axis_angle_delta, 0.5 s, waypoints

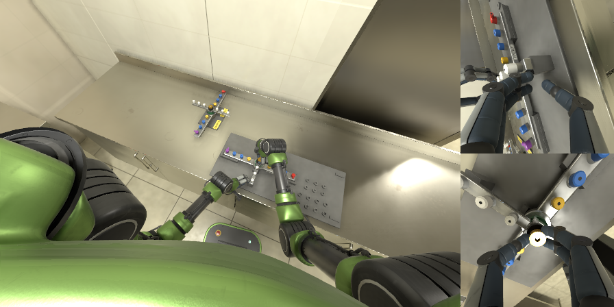R 539 -43 104, -4 -3 -100, -82 -56 5, 16, tips 0 -19 144, 12 15 146, -12 15 146. L 405 14 65, 56 -55 -62, -44 43 -79, 13, tips 0 16 145, 12 -14 146, -12 -14 146. Base. Camera 95 16 941, 46 12 -88, 24 -97 0

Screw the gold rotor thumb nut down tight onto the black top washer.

right position: -0.1 0.0 0.1; rotation: 0.01 -0.01 1.00 17.6; gripper: 2.3; thumb: 0.0 -0.4 0.0; index: 0.0 0.4 0.0; middle: 0.0 0.4 0.0
left position: 0.1 0.1 0.0; gripper: 1.3; thumb: 0.0 0.0 0.0; index: 0.0 0.0 0.0; middle: 0.0 0.0 0.0
base: 0.0 0.0 0.0
